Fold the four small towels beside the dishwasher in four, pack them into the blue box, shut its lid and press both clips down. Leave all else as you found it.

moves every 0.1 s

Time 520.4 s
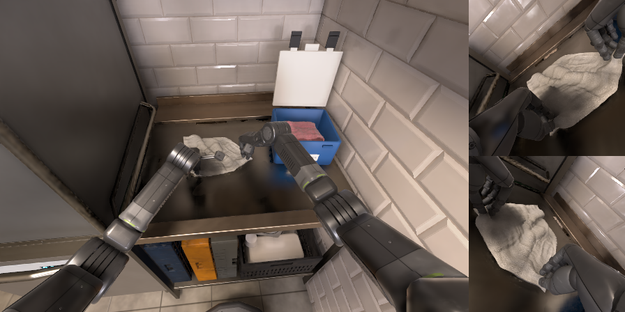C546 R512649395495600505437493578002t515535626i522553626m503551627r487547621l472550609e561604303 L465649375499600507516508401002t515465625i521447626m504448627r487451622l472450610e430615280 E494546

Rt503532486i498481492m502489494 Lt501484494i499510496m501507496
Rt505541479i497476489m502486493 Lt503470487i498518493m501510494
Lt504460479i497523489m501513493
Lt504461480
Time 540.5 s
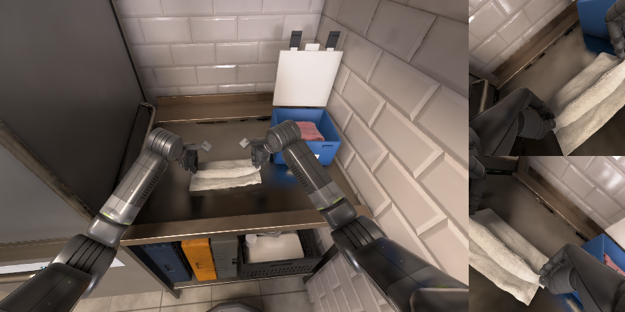C546 R521639373495599491476507597000t516539625i522553627m502547625r487547621l472549609e571614292 L464639367507600493496493400000t518463625i522448626m508451626r487453622l472451610e424612280 E494546

R500508487 L500509488
R501510488499500500500 L500509489499500500500
R501511490 L500510491
R500511492 L500511493
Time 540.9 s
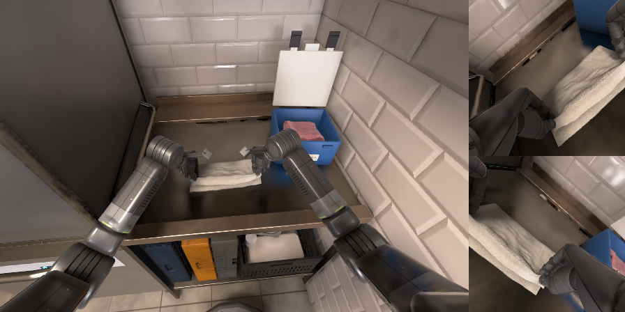C546 R521643368495599490475509597000t516539625i522553627m502547625r487547621l472549609e572617288 L465643363507599491496491400000t518463625i522448626m508451626r487453622l472451610e423615277 E494546

R500509494 L500510495
R500506497 L500506497
L500503499
R500500499
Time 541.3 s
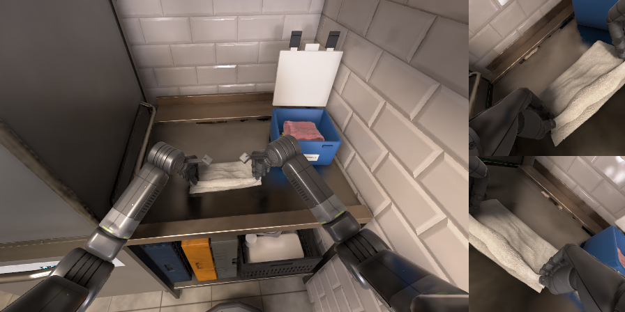C546 R521647367495599490475509597000t516539625i522553627m502547625r487547621l472549609e573618286 L465647362507599491496491400000t518463625i522448626m508451626r487453622l472451610e423616275 E494546

L500499499
hold
Rt504538480i496475488 Li497521490
R500498499t502528486i497483492m502495496r500504501l500503501 L500498499t501471487i498515494m497506496r500496500l500496500
R500497499t500508495i498498497m502507499r500508500l499508501 L500497499t498491495i499499499m497496498r500490500l500492500
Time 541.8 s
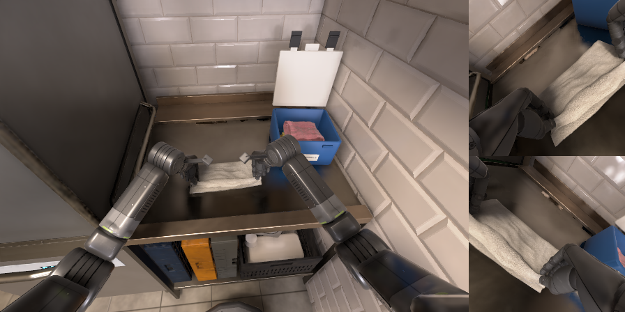C546 R521647367495599490475509597000t515539625i518555627m502548625r487549622l472551610e573618286 L465647362507599491496491400000t517460624i523447626m506452625r487451622l472449609e423616275 E494546

R500496499t500493499i500508499m501512500r499518502l499514501 L500496499t497505499i499493499m498488500r500486500l500488500
R500496499t499490500i504511500m501514500r500514501l500511500 Lt499516502i498488500m499487501r501490500l500486500
Rt498488501i503508499m501514501r500509500 Lm499491500r500492500l500491500
Rt499494501i501504500m501507501r501502499l501504499 L500498499t500507501i500494500m499495500
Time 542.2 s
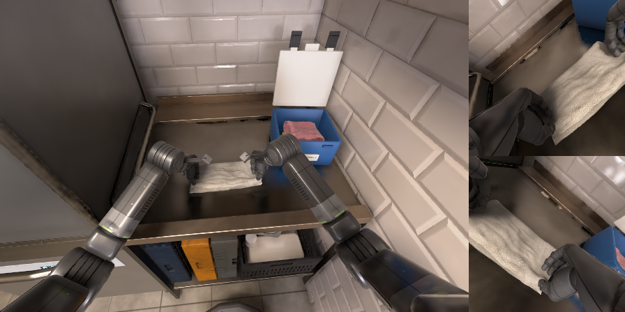C546 R521646367495599490475509597019t515530624i522565625m504564625r487564622l472563610e573618286 L465646362507599491496491400016t515469624i521438626m504440625r488438622l472435610e423616275 E494546

Ri500499499m500502500 Lt500502500
Rt500501500m500498500 Lr500499500
Ll501499500
hold
R500497499t500497500i500503500m500503500r500504500l500504500 L499497499
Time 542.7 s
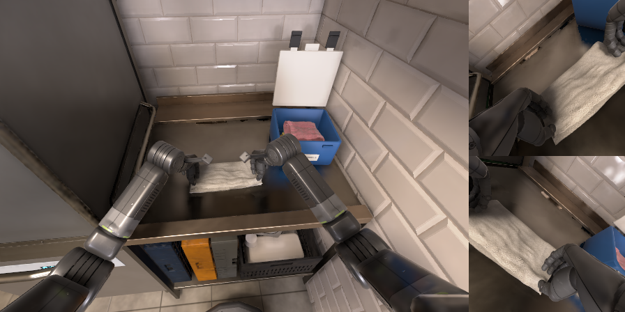C546 R521646367495599490475509597018t515530624i521563625m504563625r488564622l472565609e573618286 L465646362507599491496491400018t515470624i521436625m504437625r487436622l473434609e423616275 E494546

R499490499t500491500i500509500m500509500r500509500l500510500 L498489499
R498482499500499500500t500489500i500510500m500511500r500510500l500511500 L496481498501500500500
R495479499500495499500t500492500m500508500 L494476495504499501500
R493480499500490498500 L492475492507498501500
